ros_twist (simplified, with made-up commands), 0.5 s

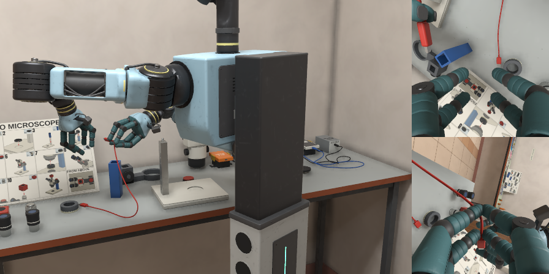R 395 168 244, 4 92 -40, -10 40 91, 0, tips 19 -3 132, 19 8 132, -19 9 131, -19 -7 131. L 483 240 225, 12 -34 -93, -21 91 -36, 28, tips 19 22 131, 19 -22 131, -19 -22 131, -19 22 131. Base. Camera -799 861 607, 72 -65 -25, -68 -74 -1

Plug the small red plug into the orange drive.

right_twist: {linear: {x: -0.062, y: -0.124, z: 0.056}, angular: {x: 0.00, y: 0.00, z: 0.00}}
right_gripper: {position: 0.000}
right_thumb: {thumb_x: 0.000, thumb_y: 0.000, thumb_z: 0.000}
right_index: {index_x: 0.000, index_y: 0.000, index_z: 0.000}
right_middle: {middle_x: 0.000, middle_y: 0.000, middle_z: 0.000}
right_ring: {ring_x: 0.000, ring_y: 0.000, ring_z: 0.000}
left_twist: {linear: {x: 0.041, y: 0.019, z: -0.174}, angular: {x: 0.35, y: 0.22, z: 0.04}}
left_gripper: {position: 0.028}
left_thumb: {thumb_x: 0.000, thumb_y: 0.000, thumb_z: 0.000}
left_index: {index_x: 0.000, index_y: 0.000, index_z: 0.000}
left_middle: {middle_x: 0.000, middle_y: 0.000, middle_z: 0.000}
left_ring: {ring_x: 0.000, ring_y: 0.000, ring_z: 0.000}
cmd_vel: {linear: {x: 0.000, y: 0.000}, angular: {z: 0.000}}
